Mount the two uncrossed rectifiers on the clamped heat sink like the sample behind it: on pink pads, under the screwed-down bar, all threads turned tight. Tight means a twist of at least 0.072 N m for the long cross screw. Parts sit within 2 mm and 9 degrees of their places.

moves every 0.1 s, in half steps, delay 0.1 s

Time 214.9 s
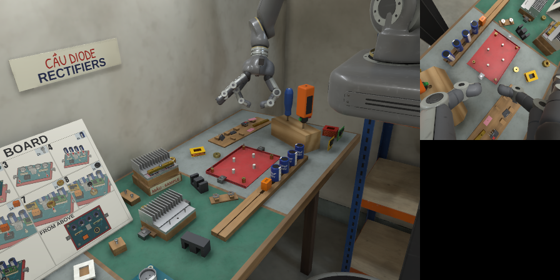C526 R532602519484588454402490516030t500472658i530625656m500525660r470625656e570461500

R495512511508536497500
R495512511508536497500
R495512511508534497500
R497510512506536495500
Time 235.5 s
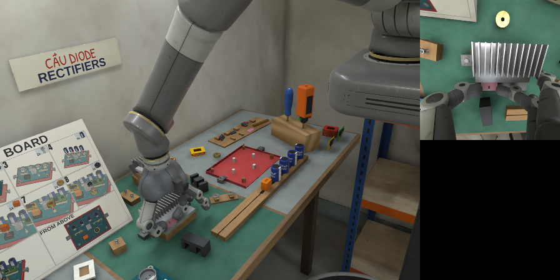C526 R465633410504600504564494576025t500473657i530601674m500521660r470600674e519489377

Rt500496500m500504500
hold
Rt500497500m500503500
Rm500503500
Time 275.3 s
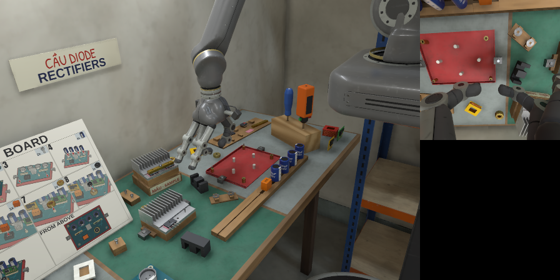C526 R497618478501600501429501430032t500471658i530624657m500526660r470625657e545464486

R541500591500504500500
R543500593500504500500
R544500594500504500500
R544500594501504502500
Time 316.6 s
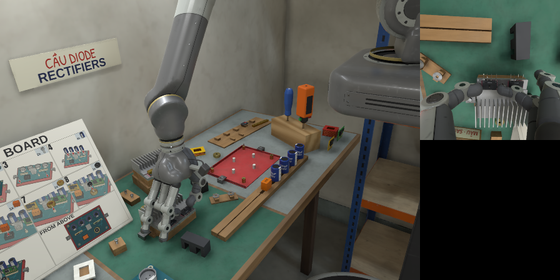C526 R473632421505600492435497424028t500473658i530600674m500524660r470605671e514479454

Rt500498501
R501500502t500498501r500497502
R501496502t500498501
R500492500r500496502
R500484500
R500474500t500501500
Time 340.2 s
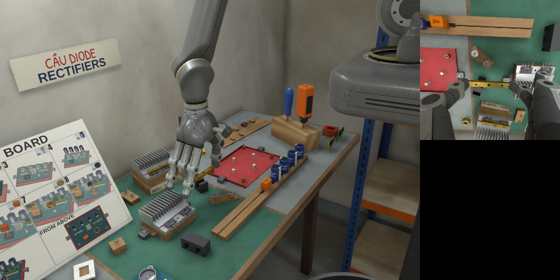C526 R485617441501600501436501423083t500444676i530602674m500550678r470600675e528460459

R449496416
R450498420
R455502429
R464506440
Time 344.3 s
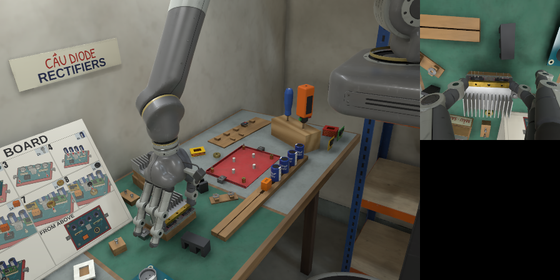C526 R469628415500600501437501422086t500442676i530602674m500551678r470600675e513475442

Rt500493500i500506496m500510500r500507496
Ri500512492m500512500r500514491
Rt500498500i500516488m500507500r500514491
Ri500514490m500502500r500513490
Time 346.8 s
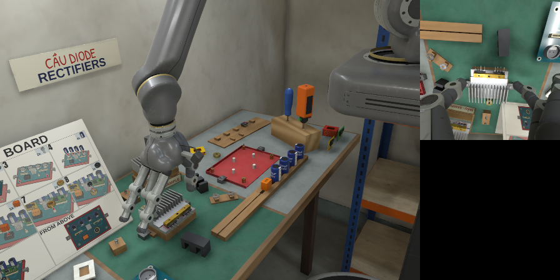C526 R469617415501600501437501422101t500437676i530625657m500561678r470624657e517467443

R496490498t500512500m500488500
R481492491501494502500m500488500
R465496486502490503500t500507500m500488495
R452500478504486505500t500504500m500488489
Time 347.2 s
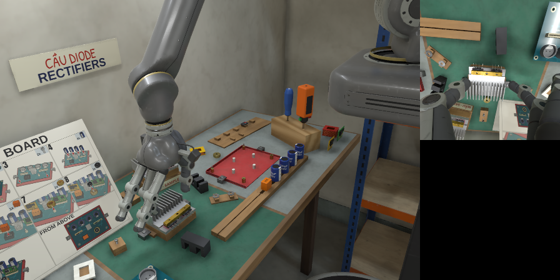C526 R466616413500600502440501420080t500447676i530625657m500550678r470624657e517467443

R438500473503484508500t500508494m500487483
R430500469503480508500t500511488m500489487
R421498466503478508500t500512485m500490493
R418500466504478509500t500512487m500490498
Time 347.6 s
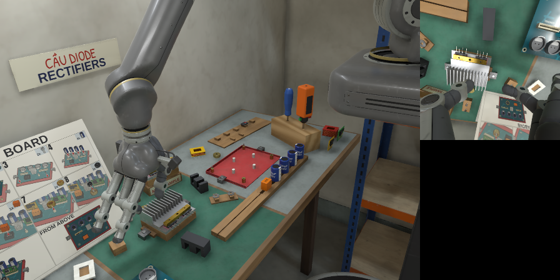C526 R452616407495600504451501413053t500457669i530625657m500533661r470624657e513472438

R424502466504478509500t500509492m500487500
R436508473501482509500t500506496m500489499
R449516478500486507500t500504499m500494500
R469526488501490504500t500503501m500496500e485538493
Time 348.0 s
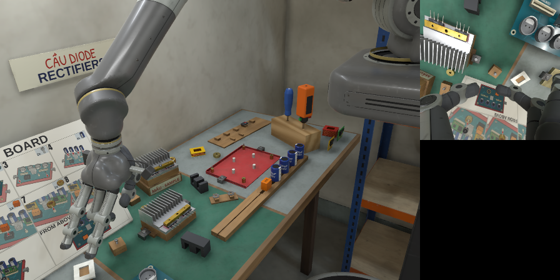C526 R437616401490599505463501407030t500468657i530625657m500521660r470624657e509481433

R485532493501496504500t500504501m500498500
R494524499t500505501
R500514500t500507500
R501506502t500506500
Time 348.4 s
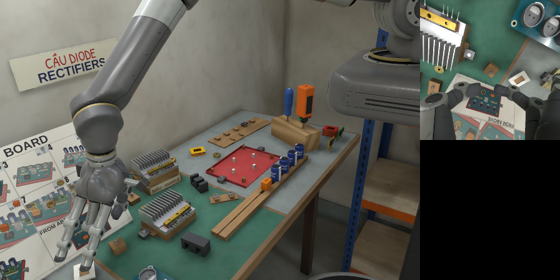C526 R432622399487599505467500406022t500473658i530625657m500518660r470624657e506488431

Rt500505500
Rt500505500
Rt500501499i500499501m500497498r500499501
Rt500502500i500500499m500500499r500501500
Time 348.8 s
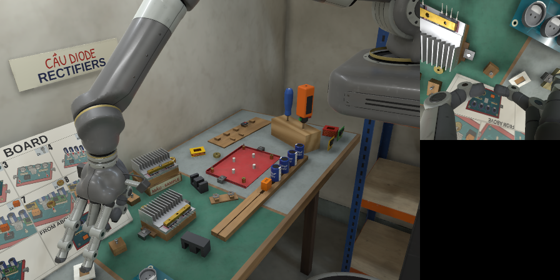C526 R432623399487599505467500406015t500479658i530625657m500517660r470624657e506488431

R500500500i500500499m500501500
Ri500501499m500501501
Rt500501500
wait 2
R502504499
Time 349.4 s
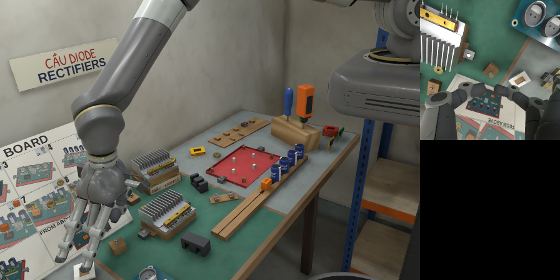C526 R432623399487599505467500406014t500480658i530625656m500517660r470624658e506488431

R503510498
R508520497
R509528496
R508530494
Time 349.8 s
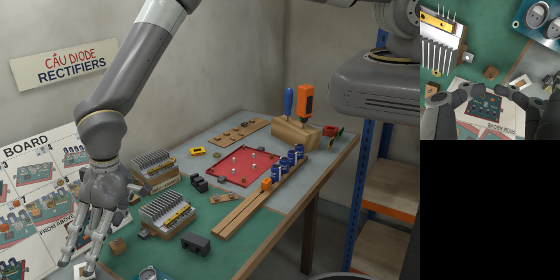C526 R433627399487599505467500406014t500480658i530625656m500517660r470624658e505489430

R504528495
R502524499
R500520500
R498512501
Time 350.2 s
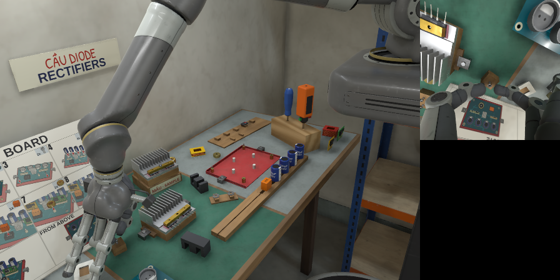C526 R434632398487599505467500406014t500480658i530625656m500517660r470624658e504494429

R500506500
R500502500
hold
hold
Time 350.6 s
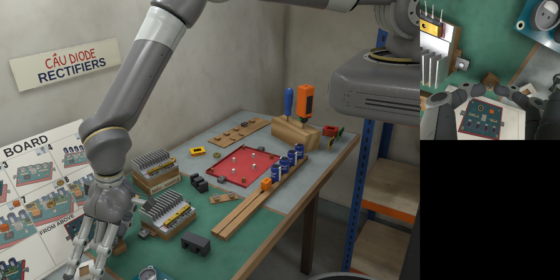C526 R434634398487599505467500406014t500480658i530625656m500517660r470624658e504495429

hold
Rt500505500m500495500
hold
Rt500505500m500495500
Rt500504500m500495500
Rt500504500m500495500
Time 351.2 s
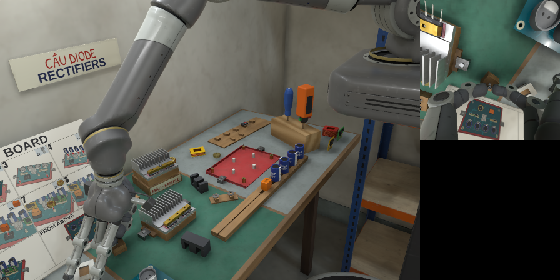C526 R434634398487599505467500406006t500484658i530625656m500513660r470624658e504495429

Rt500499500m500499500
Rt500500499i500497502m500497498r500499500
Rt500501498i500493506m500496497r500496503
Rt500502498i500493506r500494505
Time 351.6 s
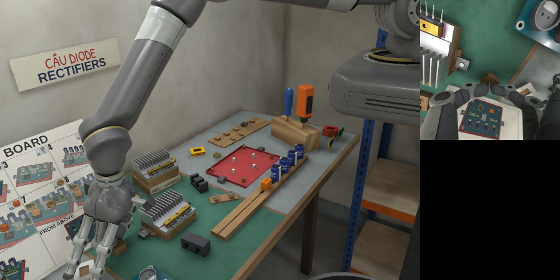C526 R434634398487599505467500406003t500485658i530624657m500511660r470623659e504495429

Rt500503498i500493506m500496498r500496503
Rt500504498i500492506m500495498r500497502
Ri500492506r500497502
Ri500492505r500498501
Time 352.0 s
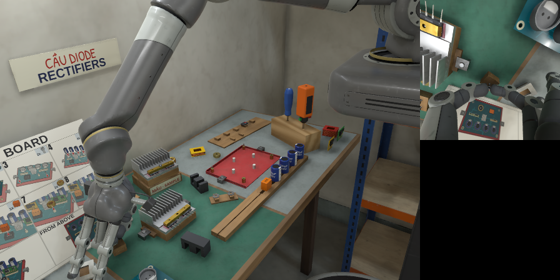C526 R434634398487599505467500406002t500485658i530616664m500510660r470612668e504495429

Ri500492505
Ri500492505r500501499
Ri500492505
Ri500492505
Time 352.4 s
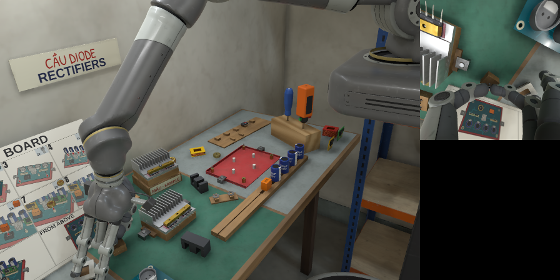C526 R434634398487599505467500406002t500485658i530606671m500510660r470604673e504495429

R500498500
R500494500
R500488500
R501484502
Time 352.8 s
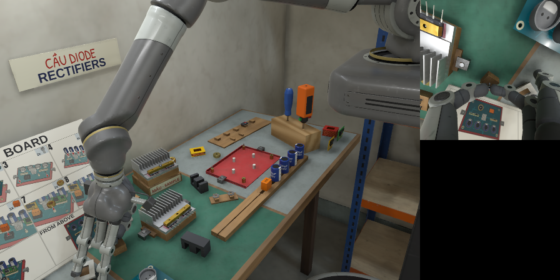C526 R434633398487599505467500406002t500485658i530598675m500510660r470603673e504495429

R501478502
R500472500
R500464500
R500454500
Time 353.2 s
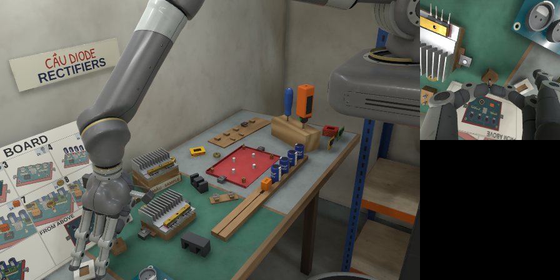C526 R434629398486599505467500406002t500485658i530598676m500510660r470603673e505491429

R500440500
R515438507500502497500
R539446516500510497500
R562464527500516500500
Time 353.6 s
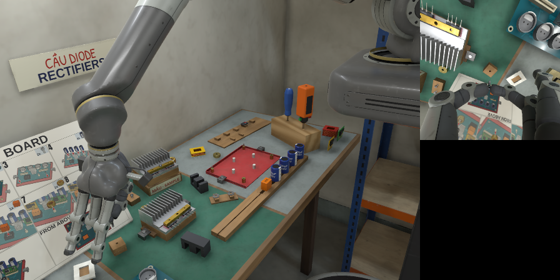C526 R435617398487599505467500406002t500485658i530598676m500510660r470603673e508482431

R576484534500520500500
R584496538502524499500e529450509
R585500539503524498500
R586500537500522497500
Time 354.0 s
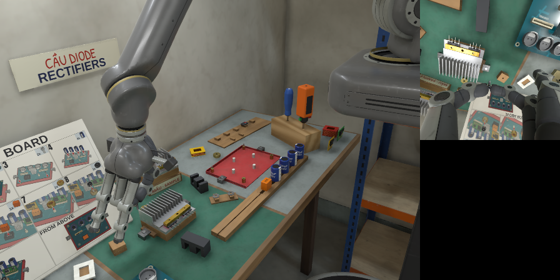C526 R451612405487599507453500412002t500485658i530598676m500510660r470603673e515468433

R583502536500522497500
R570512531502520499500
R551528522502514499500
R532538514500508497500
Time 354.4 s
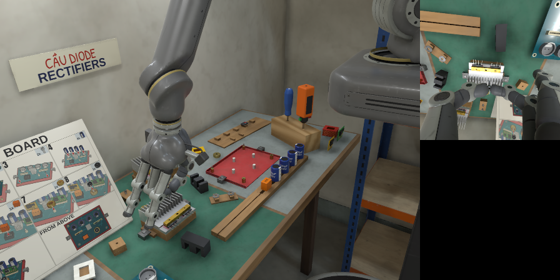C526 R469613413489599509439501421002t500485658i530598676m500510660r470603673e521460432

R515540507
R504532502
R502522499
R500510500
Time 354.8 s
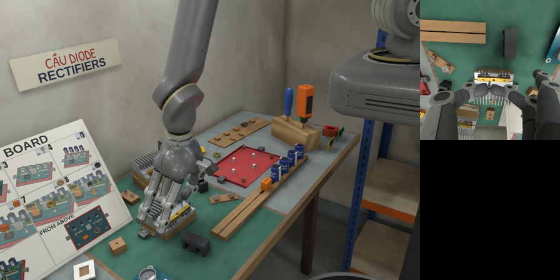C526 R473621415491599510436502423002t500485658i530598676m500510660r470603673e518464429

hold
hold
hold
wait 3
R493502500499500496500
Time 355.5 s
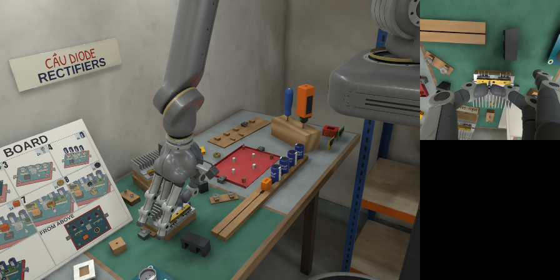C526 R473622415491599510436502423002t500485658i530598676m500510660r470603673e517465428

R484502499497500492500
R482504499495500494500
R484504499496500495500
R492504499
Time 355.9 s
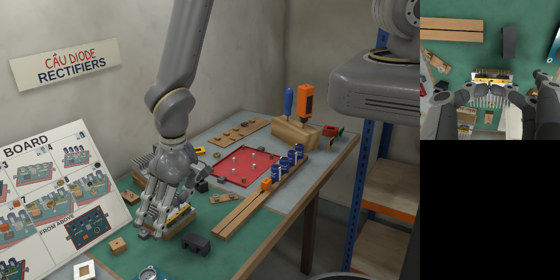C526 R471623415494599509436503423002t500485658i530598676m500510660r470603673e516467434

R496506498
R500506500
R500506500
R500506500
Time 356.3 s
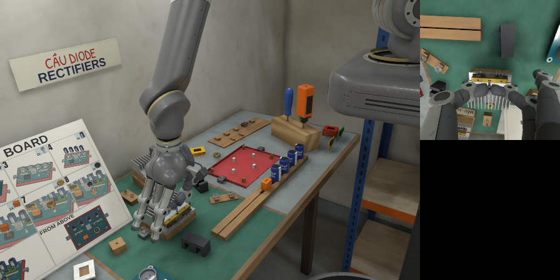C526 R469624415496600508436503423002t500485658i530598676m500510660r470603673e514470435

hold
R500504500
R502506499
hold
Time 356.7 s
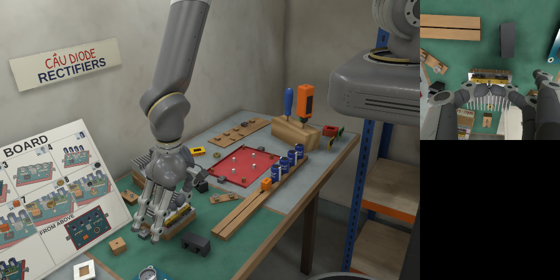C526 R469625415496600508436503423002t500485658i530598676m500510660r470603673e514470435

hold
hold
R500502503
R500506503
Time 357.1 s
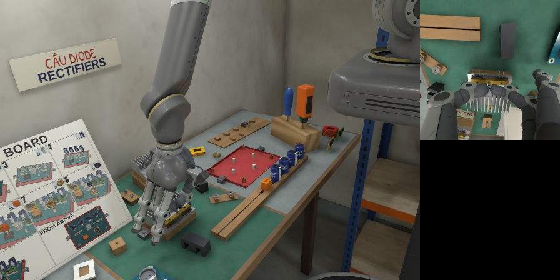C526 R469626414496600508436503423002t500485658i530598676m500510660r470603673e514471434

R500508500
R500508500
R500508500
R500506500
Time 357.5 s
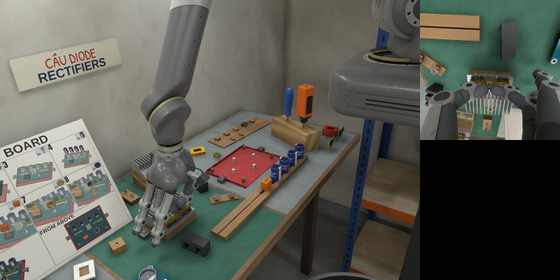C526 R469628415496600508436503423002t500485658i530598676m500510660r470603673e513472434

R500504500
hold
hold
hold
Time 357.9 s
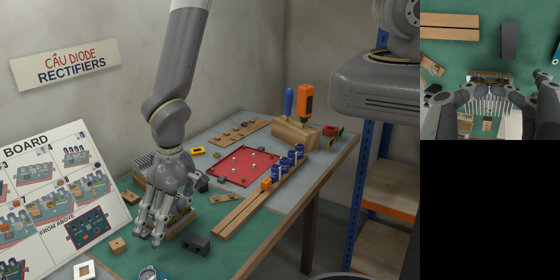C526 R469628414496600508436503423002t500485658i530598676m500510660r470603673e513473434

Rt500502499m500497499r500503498
Rt500500499m500499500r500501500
Rt500498500m500502500
Rt500497500m500503500
Rt500495500i500502499m500506500r500502499
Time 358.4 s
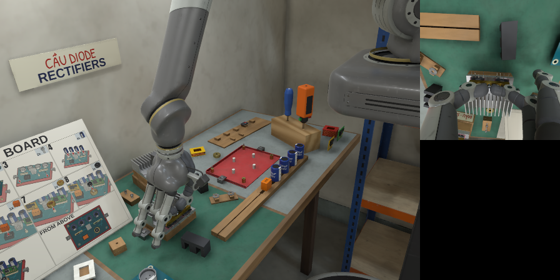C526 R469628414496600508436503423002t500485658i530598676m500510660r470603673e513473434

Rt500497500i500513492m500505500r500510493
Ri500519488m500504500r500515489
Ri500519487r500512491
Ri500514490r500509493
